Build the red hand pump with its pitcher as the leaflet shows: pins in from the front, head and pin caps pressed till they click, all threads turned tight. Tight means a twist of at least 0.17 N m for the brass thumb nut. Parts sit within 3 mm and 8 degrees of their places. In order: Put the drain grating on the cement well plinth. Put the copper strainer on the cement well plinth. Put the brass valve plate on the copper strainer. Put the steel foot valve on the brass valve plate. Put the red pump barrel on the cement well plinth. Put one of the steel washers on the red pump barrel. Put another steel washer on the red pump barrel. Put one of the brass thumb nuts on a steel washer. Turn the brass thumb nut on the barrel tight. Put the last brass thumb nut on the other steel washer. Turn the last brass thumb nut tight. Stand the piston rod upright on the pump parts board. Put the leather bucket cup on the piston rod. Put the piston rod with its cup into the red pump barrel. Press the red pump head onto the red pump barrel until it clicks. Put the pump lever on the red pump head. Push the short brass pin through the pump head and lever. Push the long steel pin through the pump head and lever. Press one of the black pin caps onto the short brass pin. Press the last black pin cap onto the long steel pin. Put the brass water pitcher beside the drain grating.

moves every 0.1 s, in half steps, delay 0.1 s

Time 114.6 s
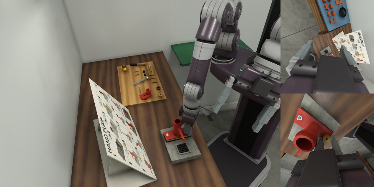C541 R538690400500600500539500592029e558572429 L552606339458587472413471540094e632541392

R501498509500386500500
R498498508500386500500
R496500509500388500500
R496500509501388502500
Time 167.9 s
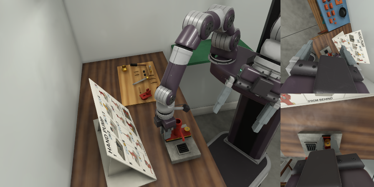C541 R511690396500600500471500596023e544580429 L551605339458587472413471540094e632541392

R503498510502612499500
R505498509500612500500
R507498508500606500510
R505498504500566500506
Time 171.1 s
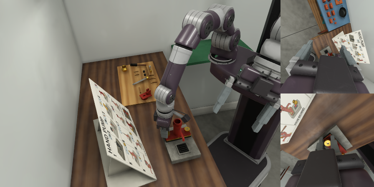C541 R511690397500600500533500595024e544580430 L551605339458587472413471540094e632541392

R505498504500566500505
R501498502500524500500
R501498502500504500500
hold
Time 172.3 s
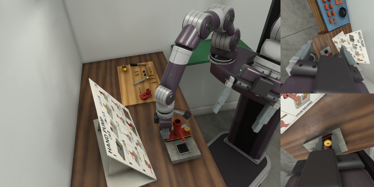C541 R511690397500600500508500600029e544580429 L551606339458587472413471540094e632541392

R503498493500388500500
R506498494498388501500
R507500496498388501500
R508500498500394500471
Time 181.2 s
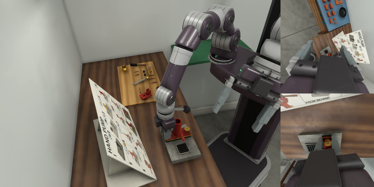C541 R511690396500600500468500595029e544581429 L551605339458587472413471540094e632541392

R507500496500386500500
R508500498500396500471
R506498499500436500500
R503498501500476500500
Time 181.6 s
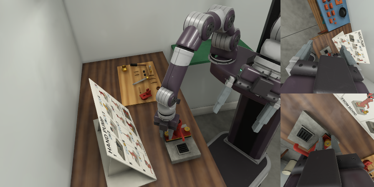C541 R513690394500600500409500541027e545581428 L551605339458587472413471540094e632541392

hold
R501498502500508500500
R498498504500548500500
R496498505500590500500
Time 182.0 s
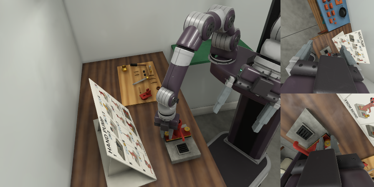C541 R513690394500600500407500537023e545581428 L551605339458587472413471540094e632541392

R495498508500608500500
R496498509500612500500
R498498508500612500500
R501498509500612500500
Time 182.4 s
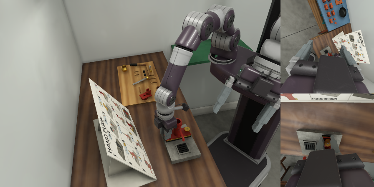C541 R511690396500600500461500592023e544581429 L551606339458587472413471540094e632541392

R501498509500612500500
R503498510500612500500
R505498509500612500500
R507498508500606500510
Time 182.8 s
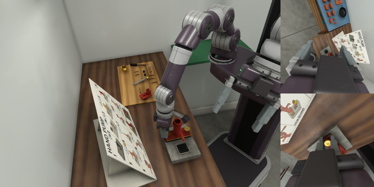C541 R511690397500600500542500591023e544580430 L551605339458587472413471540094e632541392

R505498504500566500506
R503498501500524500500
hold
hold
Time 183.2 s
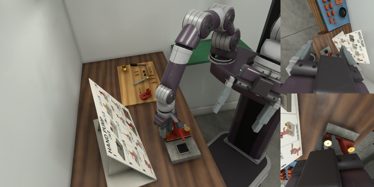C541 R512690398500600500575500567029e544580430 L551605339458587472413471540094e632541392

hold
R501498502
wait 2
R499498498500454500500
R497498495500406500500
R499498494500388500500
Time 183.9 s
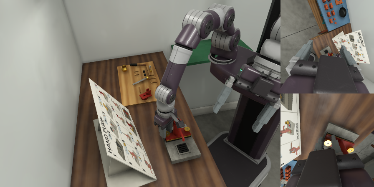C541 R512690398500600500565500576029e544580430 L552605339458587472413471540094e632541392

R500498493498388501500
R500498493498388501500
R503498493500388500500
R503498493500388500500
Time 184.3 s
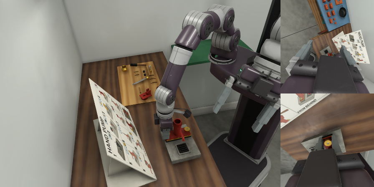C541 R511690396500600500488500599029e544580429 L551605339458587472413471540094e632541392

R506498494500388500500
R507498496500388500500
R508498498500394500471
R504500500500434500500
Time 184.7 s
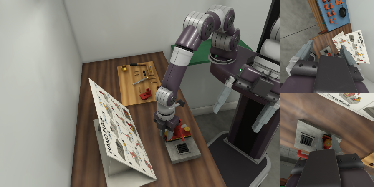C541 R512690395500600500418500557029e545581428 L551606339458587472413471540094e632541392

R504500502500476500500
hold
R501500502500508500500
R498500504500548500500
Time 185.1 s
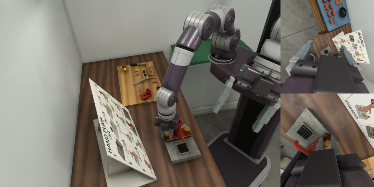C541 R513690394500600500405500530024e545581428 L552606338458587472413471540094e632541392

R496500505500590500500
R495500508500608500500
R496500509500612500500
R499500510500612500500
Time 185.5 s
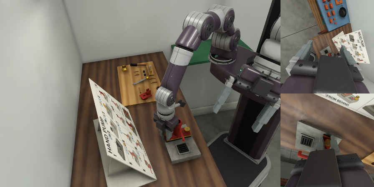C541 R512690395500600500434500576024e544581429 L551605339458587472413471540094e632541392

R501500509500612500500
R503500510500612500500
R503500510500612500500
R505500509500612500500
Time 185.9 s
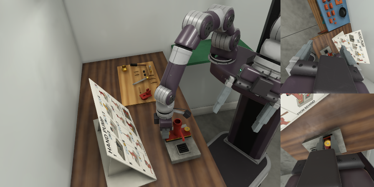C541 R511690397500600500512500599024e544580430 L551605339458587472413471540094e632541392

R507500508500606500510
R505500504500566500505
R503498501500524500500
hold
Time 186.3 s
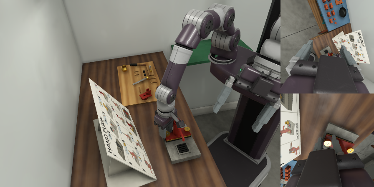C541 R512690398500600500573500568029e544580430 L551606339458587472413471540094e632541392

R502498499500494500500
R499498498500460500500
R498498497500424500500
R497498495500406500500
